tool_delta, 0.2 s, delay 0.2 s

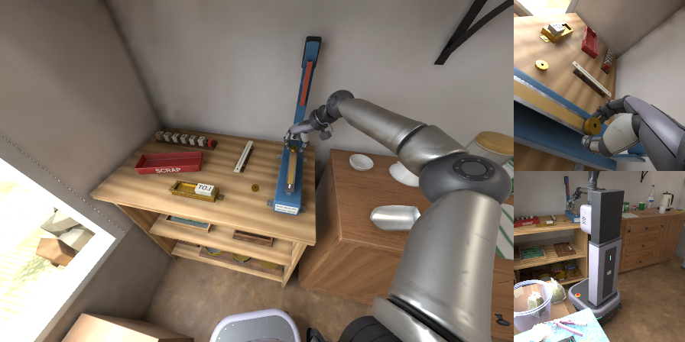R 138 384 487, 2 100 -1, -86 2 52, 30, tips 13 18 104, 20 61 105, 5 61 105, -8 35 48. Base. Head -7 46. Camera 1283, 0 72 70, 100 0 0

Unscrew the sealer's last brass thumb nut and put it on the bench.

R503502500498501610502t500498500i500501500m500501500r500499505 B500500500 E500500
